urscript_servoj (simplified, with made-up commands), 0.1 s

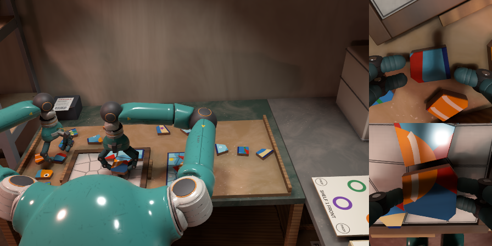R joints 127 37 -67 107 -82 97 3, 414 45 58, 0 2 -100, 11 -99 -2, 54, tips 0 -37 136, 12 34 135, -12 34 135. L joints 103 89 -56 110 -81 95 -155, 497 309 41, 0 0 -100, -92 39 0, 52, tips 0 35 132, 12 -34 134, -12 -34 133. Torso joints 266. Base. Camera -572 -308 900, 83 9 -55, 9 -100 -4
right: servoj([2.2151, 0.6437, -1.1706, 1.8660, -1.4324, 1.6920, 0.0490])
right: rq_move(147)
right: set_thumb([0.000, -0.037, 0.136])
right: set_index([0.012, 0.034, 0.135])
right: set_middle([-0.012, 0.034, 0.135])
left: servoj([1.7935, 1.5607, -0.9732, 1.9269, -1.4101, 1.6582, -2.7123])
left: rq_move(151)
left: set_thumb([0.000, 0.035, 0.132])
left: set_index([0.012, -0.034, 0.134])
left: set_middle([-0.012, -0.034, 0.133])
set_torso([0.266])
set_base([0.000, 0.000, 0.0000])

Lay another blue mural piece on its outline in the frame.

right: servoj([2.2037, 0.6391, -1.1798, 1.8692, -1.4468, 1.6831, 0.0523])
right: rq_move(176)
right: set_thumb([0.000, -0.023, 0.133])
right: set_index([0.012, 0.024, 0.132])
right: set_middle([-0.012, 0.024, 0.132])
left: servoj([1.7713, 1.5618, -0.9786, 1.9331, -1.4238, 1.6356, -2.7232])
left: set_thumb([0.000, 0.035, 0.133])
set_base([0.000, 0.000, -0.0001])
